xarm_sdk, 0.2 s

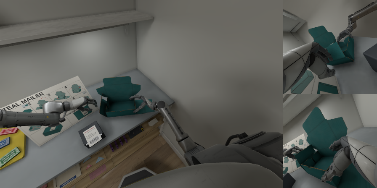R 601 -116 75, 12 93 -35, 98 -5 20, 96, tips 9 -7 133, 25 106 135, 9 106 136, -4 112 129. L 661 175 88, 14 -46 -88, -26 84 -48, 31, tips 15 -27 134, 25 -74 135, 7 -75 135, -11 -44 71. Base. Head -19 48. Camera 127 -24 722, 64 -22 -74, -32 -95 0
right.set_servo_cartesian([601.1, -116.4, 75.4, 149.8, -66.2, 115.2])
right.set_gripper_position(790)
right.move_thumb(9.3, -6.8, 133.4)
right.move_index(24.7, 105.7, 135.4)
right.move_middle(8.8, 105.9, 135.5)
right.move_ring(-4.0, 111.9, 128.7)
left.set_servo_cartesian([661.4, 174.6, 88.2, -151.1, -0.1, -163.1])
left.set_gripper_position(256)
left.move_thumb(14.7, -27.1, 134.0)
left.move_index(25.3, -74.4, 135.1)
left.move_middle(6.6, -74.7, 135.1)
left.move_ring(-10.6, -43.6, 71.2)
base.move(0.0, 0.0, 0.0)
head.move(-18.7, 47.6)

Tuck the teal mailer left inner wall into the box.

right.set_servo_cartesian([600.3, -116.3, 64.8, 155.4, -68.0, 110.4])
right.set_gripper_position(780)
right.move_thumb(9.5, -3.9, 134.2)
right.move_index(24.7, 106.7, 135.4)
right.move_middle(6.8, 107.9, 135.5)
right.move_ring(-11.4, 102.4, 131.6)
left.set_servo_cartesian([662.5, 174.5, 87.3, -151.2, -0.2, -163.1])
left.set_gripper_position(258)
left.move_thumb(14.3, -26.9, 134.0)
left.move_index(25.3, -74.7, 134.8)
left.move_middle(6.6, -74.8, 135.2)
left.move_ring(-11.4, -43.5, 71.3)
